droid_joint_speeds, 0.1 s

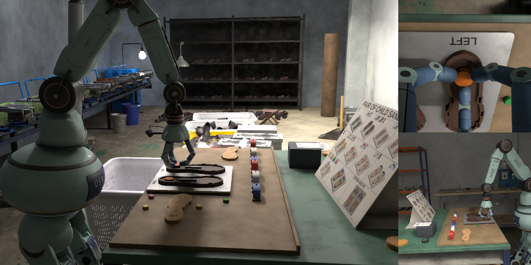R joints -9 24 132 -2 19 -50, 348 57 902, 0 0 -100, 49 87 0, 22, tips 0 -20 132, 16 9 132, -16 9 132. Torso joints 309. Base. Camera 593 -1249 1299, -12 97 -21, 99 12 -1

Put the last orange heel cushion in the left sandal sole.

[0.01, 0.04, -0.01, 0.00, -0.04, 0.00, 0.95, 0.000, 0.000, 0.000, 0.000, 0.000, 0.000, 0.000, 0.000, 0.000, 0.000, 0.000, 0.000, 0.00]
